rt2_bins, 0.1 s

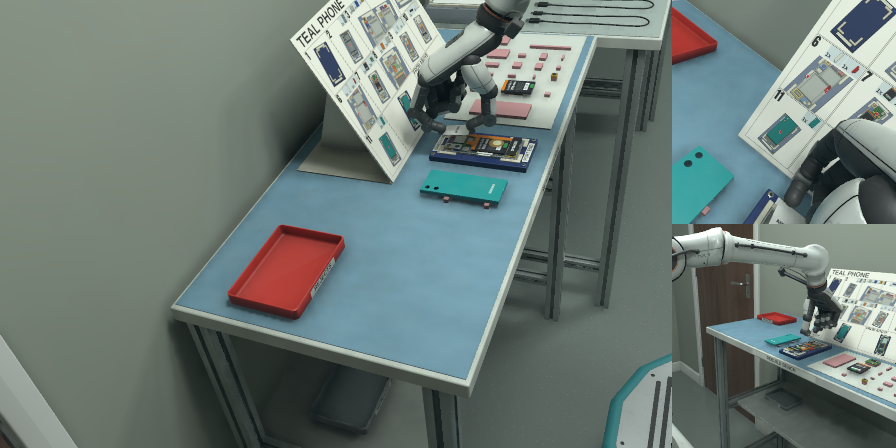R 632 -21 42, -11 11 -99, 98 19 -9, 18, tips 24 39 155, 24 95 156, 9 62 98, -14 58 87, -31 56 79. Base. Camera 301 976 710, 41 -66 -63, -90 -41 -15

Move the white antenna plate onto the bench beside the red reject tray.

0 129 146 128 128 128 128 248 128 128 128 128 128 128 128 128 128 128 128 128 128 128 128 128 128 128
